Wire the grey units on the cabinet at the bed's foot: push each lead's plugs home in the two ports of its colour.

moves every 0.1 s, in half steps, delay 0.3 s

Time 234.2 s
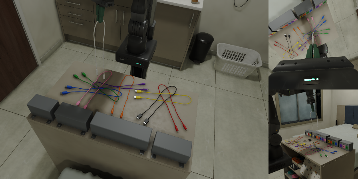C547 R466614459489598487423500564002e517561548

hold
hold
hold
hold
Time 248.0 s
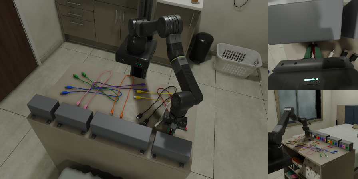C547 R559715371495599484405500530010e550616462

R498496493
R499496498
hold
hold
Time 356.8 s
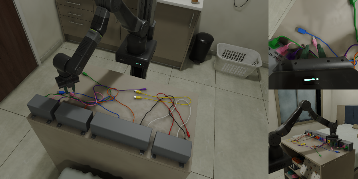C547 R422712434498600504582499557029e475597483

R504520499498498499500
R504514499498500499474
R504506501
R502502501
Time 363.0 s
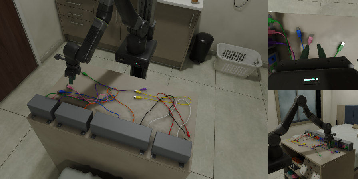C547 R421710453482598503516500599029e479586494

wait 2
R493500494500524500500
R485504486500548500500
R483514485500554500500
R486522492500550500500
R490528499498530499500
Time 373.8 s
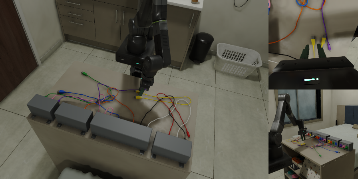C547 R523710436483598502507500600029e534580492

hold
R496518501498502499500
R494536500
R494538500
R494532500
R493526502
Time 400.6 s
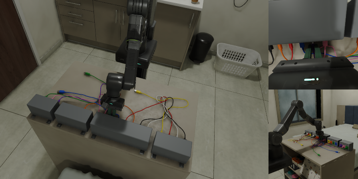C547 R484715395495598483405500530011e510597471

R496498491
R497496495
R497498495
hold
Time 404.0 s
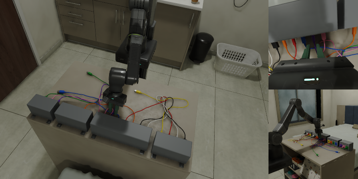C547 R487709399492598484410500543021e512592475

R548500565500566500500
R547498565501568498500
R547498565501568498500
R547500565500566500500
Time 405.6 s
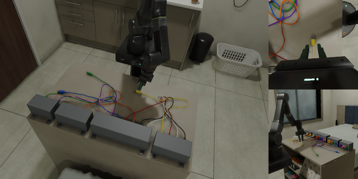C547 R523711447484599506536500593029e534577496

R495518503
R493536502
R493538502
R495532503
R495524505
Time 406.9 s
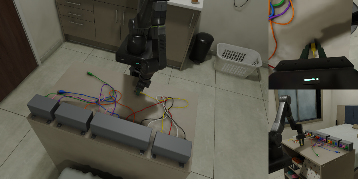C547 R522723448484599506536500593029e536584487

hold
hold
hold
hold
hold
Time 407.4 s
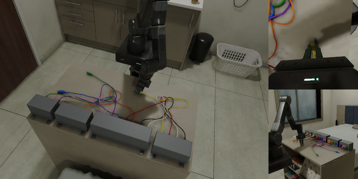C547 R522723448484599506536500593014e536584487

R498470501500496500500
R496444499500490500500
R483434493500480500500
R465440482500468500500
R439462465500454500500
R418484451500444500500
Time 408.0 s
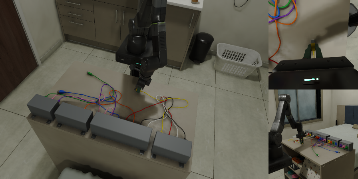C547 R521717447484599506533500595014e534580492

R412496445499438502500
R413500447499436502500
R416500450500434500500
R418498451500434500500
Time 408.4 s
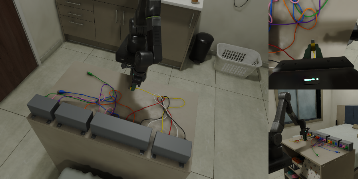C547 R509708440483599500500500600014e527577495

R420500451499434502500
R418500451498434501500
R413498447498434499500
R410498444500436500500
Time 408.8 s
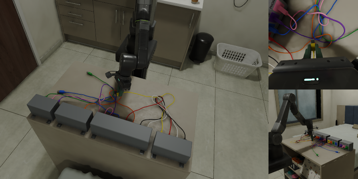C547 R490708428485599493452499588014e517580489

R412506445499442502500
R419512447499452502500
R441522459499468502500
R466530472500484500500
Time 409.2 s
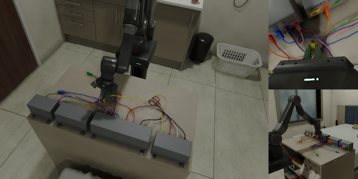C547 R471708415491599486416500554014e505586483

R485524486
R495514495499498502500
R499504498
hold
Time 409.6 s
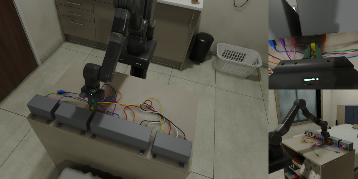C547 R457713406495599484405500531014e496595476

hold
hold
hold
R499498498
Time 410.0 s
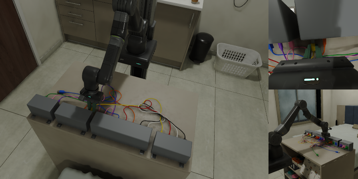C547 R457715404494599484405499530014e495597474

R496498491498500499500
R495500486
R495500486
hold
R499500496
hold
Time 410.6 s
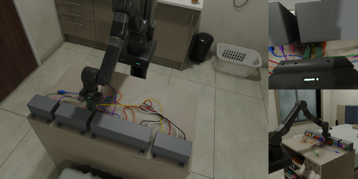C547 R456715402494598483405500530014e495598473

hold
R496500484
R491500473
R492500475
hold
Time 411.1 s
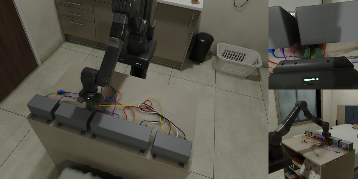C547 R456715401494598484405500530014e495598473

R495500482
R494500484
R498500493
R501500502
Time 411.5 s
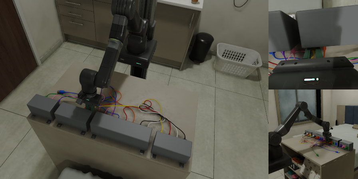C547 R455715400495599485405500530014e494600471

R501500498
R498500493
R498500491
hold
hold
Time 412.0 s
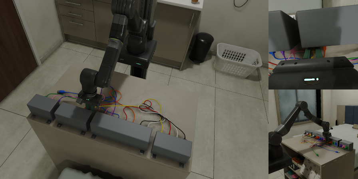C547 R455715400495599484405500530014e494599472

R499500496498500499511
R500500500
hold
hold
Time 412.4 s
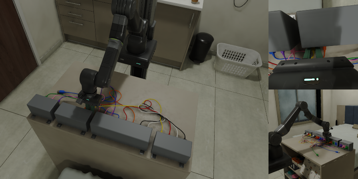C547 R455715400495599484405500530014e494600472

hold
hold
hold
R501498504
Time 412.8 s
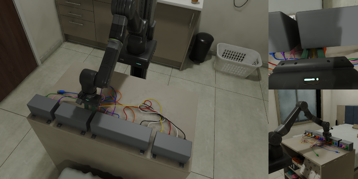C547 R455716399495599484405500530025e494600472

hold
R501498502
hold
hold
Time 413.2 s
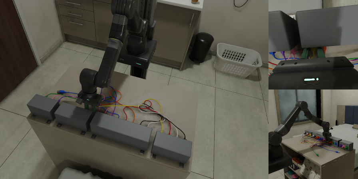C547 R455715400495598483405500530025e494599472

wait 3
R501498502
hold
hold
R503476513500502500500
R498456529500506500500
R474458543500520500500
R448476552500536500504
R430490558500550500500
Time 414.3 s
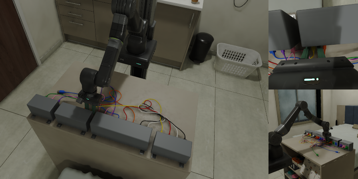C547 R455714401495599484405500531025e495598473

R423496562500560500500
R423500562500566500500
R428500557500568500500
R429498555502566501500
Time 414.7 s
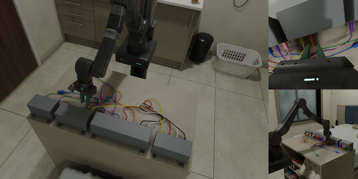C547 R445708411491598485416500554025e491592480

R428500557502566501500
R425502560499564502500
R425504560499560502500
R438508553500548500500
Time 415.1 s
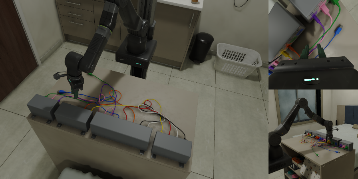C547 R428708424485599492453500588029e484592484

R452510541500532500500
R470506525499516502500
R488504515501508502500
hold
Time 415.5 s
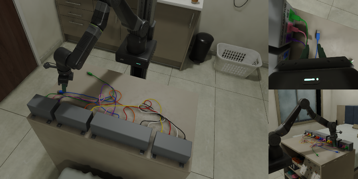C547 R412709437483599499496500600029e475594487

R501500502500500500500
hold
R502498501
hold
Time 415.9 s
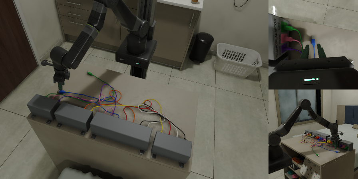C547 R408711441482598501505500600029e472595488

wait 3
R499518502
R495536503
R495538503
R498530501
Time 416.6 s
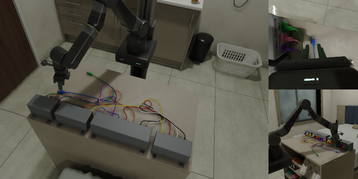C547 R408711441483598501504500600029e472595488

R498524501
R498518501
R498514501
R499510502
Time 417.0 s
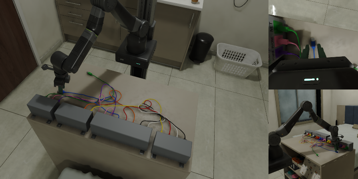C547 R407719441483598501504500600029e470599485

hold
R502500501
R502498501500500500471
hold
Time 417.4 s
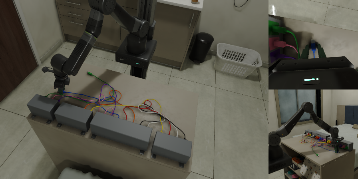C547 R406722441483598501504500600029e468601483

hold
hold
hold
hold
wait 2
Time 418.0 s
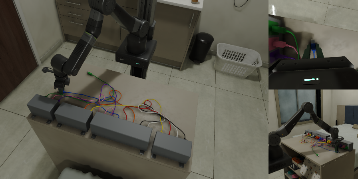C547 R406722441483599501504500600014e468601483

R501472502500494500500
R504446499500484500500
R513436491500464500500
R522440479500446500500
R531458469500438500500
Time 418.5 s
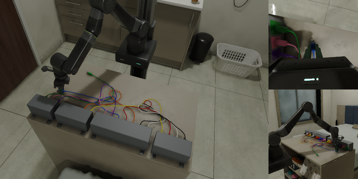C547 R406719441483599500500500600014e469600484

R540480461500438500500
R541494457500438500500
R540498459500438500500
R542500460498438499500
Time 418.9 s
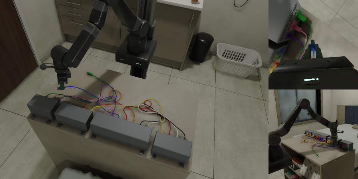C547 R411708435484599493460500592014e474593488

R543500458498436499500
R544506452500438500500
R543514450500444500500
R531524457500462500500
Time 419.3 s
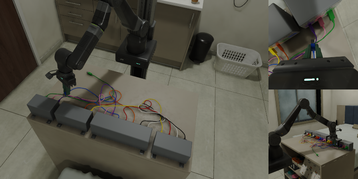C547 R420708426489598486422500563014e478593486

R516528471500480500500
R507522483
R502512492
hold
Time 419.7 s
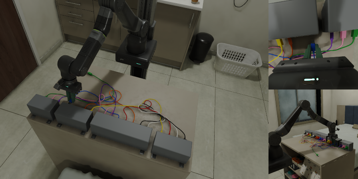C547 R428712415494599484405500532014e480597481

hold
hold
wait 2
R499500496
R497500489500498500500
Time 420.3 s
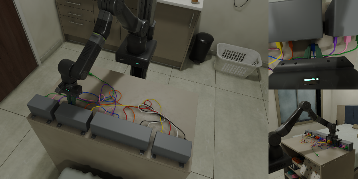C547 R428715414495599484405500530014e479600478

R495500486
R495498486
R498496491
hold
hold
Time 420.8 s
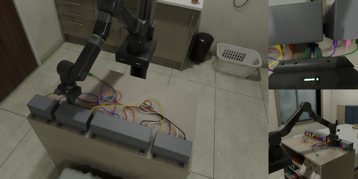C547 R427715411495599484404500530014e479601477

hold
R496498484
R493498473
R494500476
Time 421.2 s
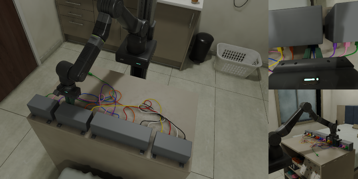C547 R427715410495599484404500530014e478602476

hold
hold
R495500486
R499500496
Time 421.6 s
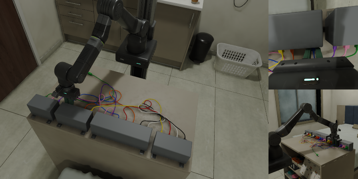C547 R426715409496599486404500530014e478604475

R501500504
R502498501
R500498494
hold
hold
